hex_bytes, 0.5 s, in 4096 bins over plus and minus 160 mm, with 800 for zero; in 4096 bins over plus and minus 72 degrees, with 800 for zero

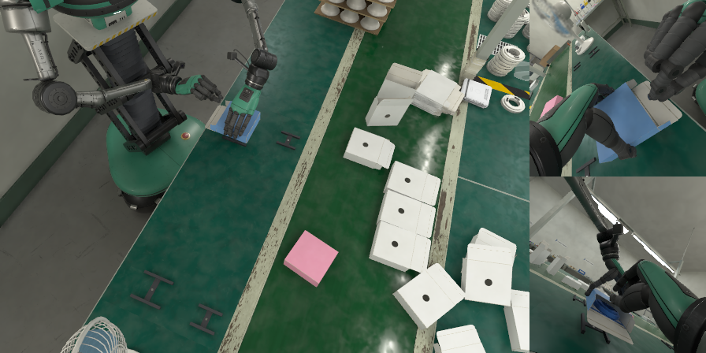R -98 926 840, 83 44 -34, 40 -90 -17, 0, tips 15 37 124, 16 57 125, 6 44 75, -10 40 67, -21 39 60. L -31 965 779, -8 100 -1, 47 5 88, 96, tips 16 16 120, 21 -112 121, 4 -109 123, -13 -107 122, -28 -103 103. Base. Camera 1039, 5 86 50, 100 -6 0

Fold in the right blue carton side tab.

8358477C77D080B7F8FFF8008008008008008008008008008008008008008008008027F979A7F87FE8070008008008008008008007F18087FE800800800800800800800800800
